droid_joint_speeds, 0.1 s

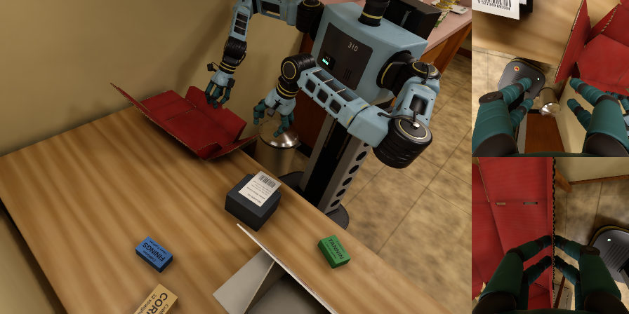R joints 80 76 -100 129 -121 60 47, 433 -249 836, 36 9 -93, -90 -24 -37, 0, tips 19 -4 130, 19 8 130, -19 9 130, -19 -4 130. L joints 85 39 -81 120 -92 85 22, 392 47 947, 5 -20 -98, 52 -83 20, 56, tips 19 36 131, 19 -36 131, -19 -36 131, -19 36 131. Torso joints 653. Base. Camera 912 633 1541, -41 -58 -70, -87 48 11

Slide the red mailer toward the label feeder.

[0.00, -0.03, 0.01, 0.02, -0.02, 0.03, 0.05, 0.99, 0.000, 0.000, 0.000, 0.000, 0.000, 0.000, 0.000, 0.000, 0.000, 0.000, 0.000, 0.000, 0.00, 0.00, 0.00, 0.00, 0.00, 0.00, 0.00, 0.50, 0.000, 0.000, 0.000, 0.000, 0.000, 0.000, 0.000, 0.000, 0.000, 0.000, 0.000, 0.000, 0.000, 0.000, 0.000, 0.00]
